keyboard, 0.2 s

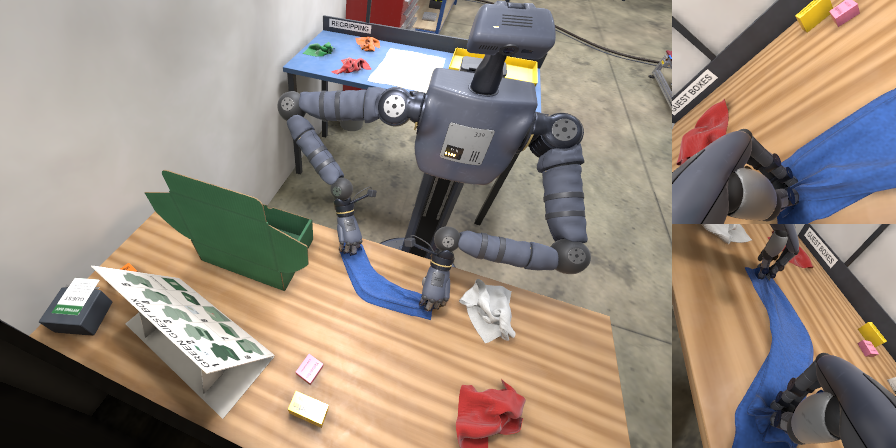R 81 942 683, 0 100 0, 29 0 -96, 0, tips 15 40 125, 21 52 126, 5 52 126, -12 47 122, -28 49 109. L 295 941 483, 0 100 0, 25 0 97, 0, tips 16 -38 126, 22 -52 126, 5 -51 126, -12 -47 122, -28 -49 109. Base. Camera 962, 2 76 65, 100 -2 0

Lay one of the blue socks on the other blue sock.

R> thumb -1 -7 4 index 0 5 3 middle 0 4 1 ring -1 3 1 little -1 4 1 L> f1 s1 thumb -1 6 4 index 1 -5 3 middle -1 -4 1 ring -1 -4 0 little -1 -3 1
